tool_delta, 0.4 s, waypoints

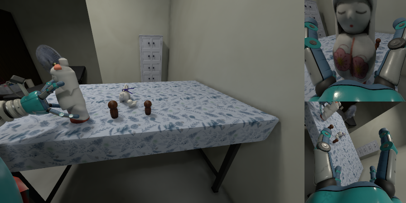R 246 -55 113, -66 7 75, 71 -25 65, 126, tips 0 -73 123, 72 0 123, 0 72 123, -72 0 123. L -328 152 386, 75 -6 66, 44 -70 -56, 126, tips 0 91 110, 92 0 111, 0 -92 111, -91 0 111. Camera 270, 0 42 91, 100 0 0

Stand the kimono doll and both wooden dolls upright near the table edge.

R500500500 L506506454501501500500t500500500i500500500m500500500r499500500
